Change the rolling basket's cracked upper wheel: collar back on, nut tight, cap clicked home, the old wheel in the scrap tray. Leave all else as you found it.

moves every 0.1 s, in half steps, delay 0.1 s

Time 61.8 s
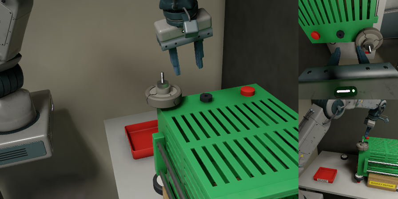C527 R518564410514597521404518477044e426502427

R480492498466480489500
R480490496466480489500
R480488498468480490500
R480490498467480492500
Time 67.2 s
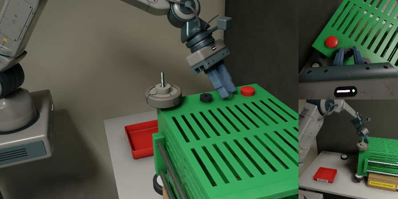C527 R545585413545582464437500422025e436506440

hold
hold
R500504500499500502517
hold
hold
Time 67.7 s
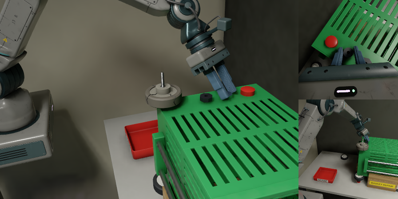C527 R545585413544582464437500422042e437506440

hold
R500492500
R500480500
R496456501
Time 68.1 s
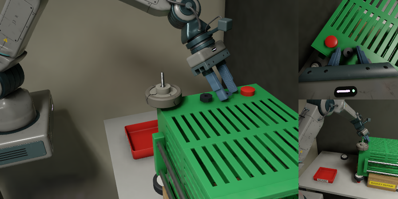C527 R545584413544582464437500422042e436506440

R490432499
R471416497502502501510
R445416494502504501500
R419430492501506503500
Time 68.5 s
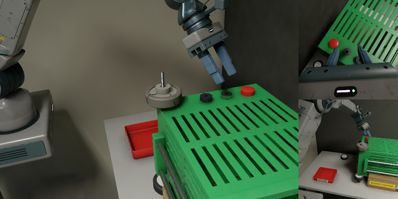C527 R540569413544582464436500423052e428500441

R399446488503508503500
R390462489505508504500
R388468489503508505500
R398476492503508505500
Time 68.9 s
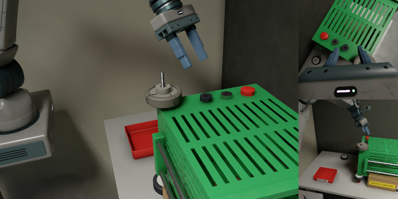C527 R519560411540584464432500426052e410491444

R416486493503506505500
R442504492503504503500
R470518495
R488522498
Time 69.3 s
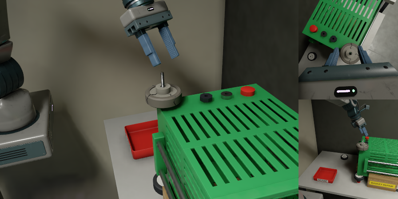C527 R506560410538585464430500428052e400487447

hold
hold
R500500500
hold
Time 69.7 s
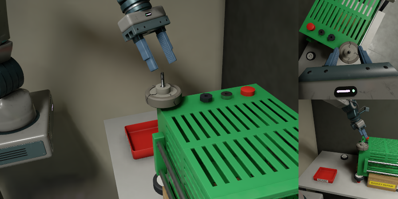C527 R506561410538585464430500428052e400487447

R500502500
R500508500
R500520500
R500538500
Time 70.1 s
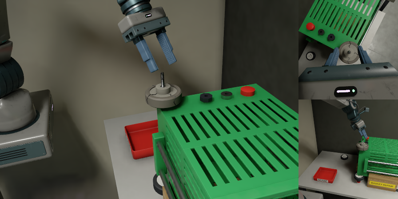C527 R506563410538585464430500428052e401487447

R500550500
R499552502
R500546500
R500536500
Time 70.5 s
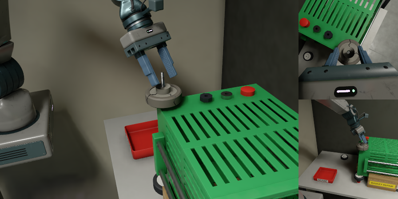C527 R506573410538585464430500428052e404488446

R500526500
R499514502
hold
hold
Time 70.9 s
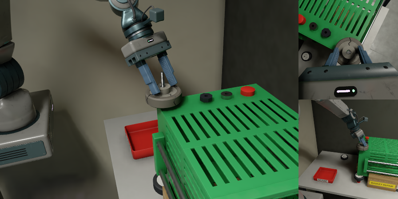C527 R506576410538585464430500428052e405489446

R500500500500502500460
R500500500500502500460
R500500500500500500463
hold
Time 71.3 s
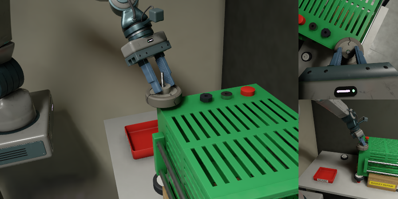C527 R506576410538585464430500429034e405489446

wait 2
R501486498
R501466498
R500434500
R500410500
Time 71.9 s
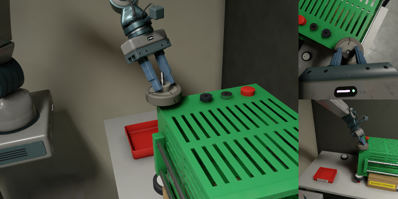C527 R506572410537586464430500429034e403488446

R501398504
R498400512500498500500
R491424535500494500500
R484452560500490500500
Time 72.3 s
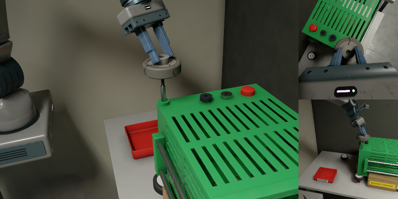C527 R505553411538585464431500428034e397486449

R479482590500486500500
R475502609500482500500
R470524616500480500500
R470538616500478500500
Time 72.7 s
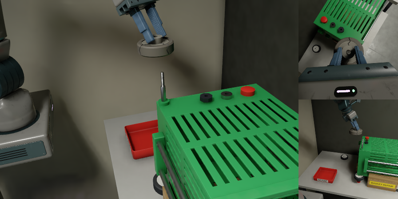C527 R501550429541585468439500421034e389485455

R473554607500478500500
R476568599500478500500
R477582589500478500500
R480590584502478501500
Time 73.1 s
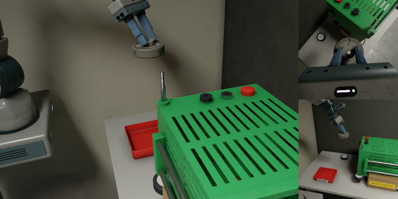C527 R496562451546585474451500413034e385485457

R483596576502478501500
R483602568499480502500
R484604566500480500500
R484604564500480500500
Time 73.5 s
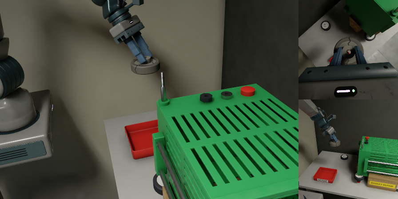C527 R492581465549585481464499407034e392485457

R486606560500482500500
R485608556500484500500
R489610551500486500500e591526509
R488610545500486500500
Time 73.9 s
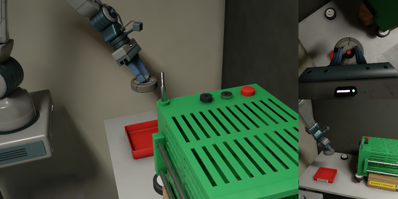C527 R489603477551585487476500403034e408489459

R493606536502488499500
R493600529503492499500
R495596522501494498500
R497594518500494500500
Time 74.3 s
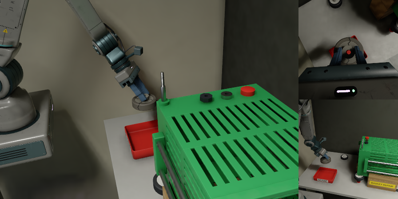C527 R487624484551585491483500401034e428498462

R498594512500496500500
R500588508
R498572506
R499550502
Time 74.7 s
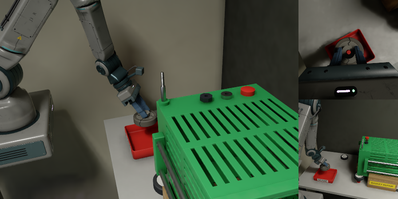C527 R487643487551585492485500401034e445512462

R498524499
hold
hold
R500498500500498500500
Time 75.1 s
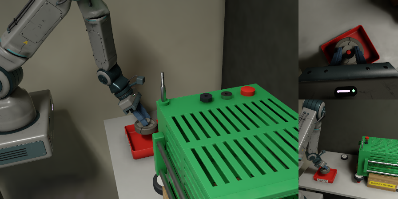C527 R487647487552585492485500401034e448515462

hold
R499504497
R497514497
R495532494
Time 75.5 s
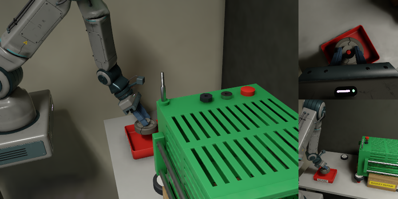C527 R487649486552585492486500401034e449516462

R497550497e543550490
R499556497
R501550498
R500536500
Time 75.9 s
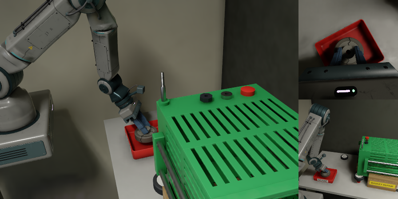C527 R486659486552585492486500401034e457526460

R498524499
R500514500500500500518
hold
R500502500
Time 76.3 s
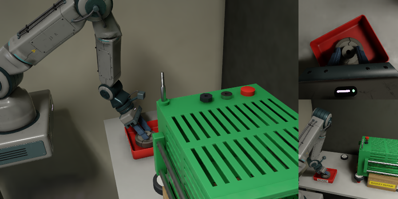C527 R486662486552585492486500401052e459529461

hold
hold
hold
R498488499
R500472500
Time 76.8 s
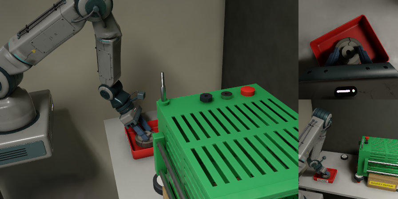C527 R486662486552585493486500401052e459529460

R508452500
R519444500500502500500
R546454500501502498500
R574472498499504497500
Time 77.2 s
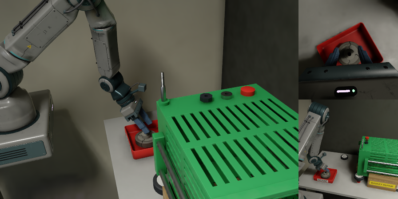C527 R490652486552585492485500401052e452520461

R601488498499504497500
R613492501499504497500
R615492500499506496500
R615492500
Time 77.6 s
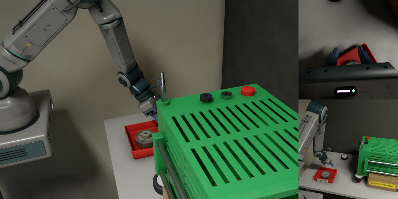C527 R511650486553584490482500402052e453522463

R616494498499506496500
R618494499e525538514
R618494499499506497500e529544509
R618492499499506496500e531550501
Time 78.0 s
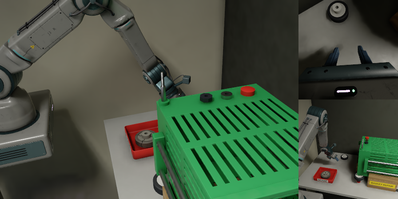C527 R535649486554583488478500402052e458529467

R616494498e533558494
R615494500499504496500e536568484
R616494498499504496500
R613494499499506496500
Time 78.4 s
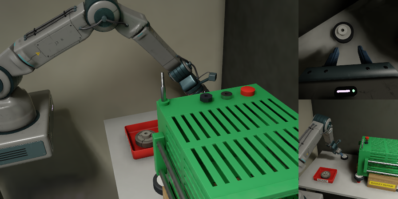C527 R558648485556581485475500403052e465542464

R597502498
R575510500501504498500
R546520500
R523524501
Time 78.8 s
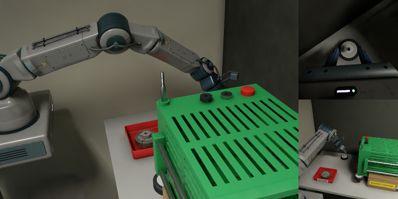C527 R574649485556581484472500404052e471558464

R506520500
hold
hold
hold
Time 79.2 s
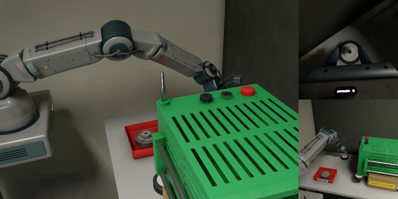C527 R575652485557581484472500404052e471561464

R501512498
R503524497
R504540495
R505544497
R501542498
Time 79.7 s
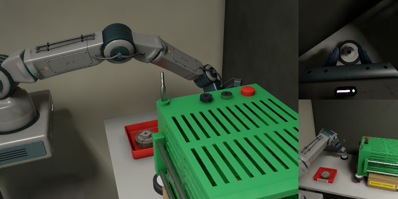C527 R575657484557581484472500404052e472566465

R500532500
R500516500
R500506500
hold
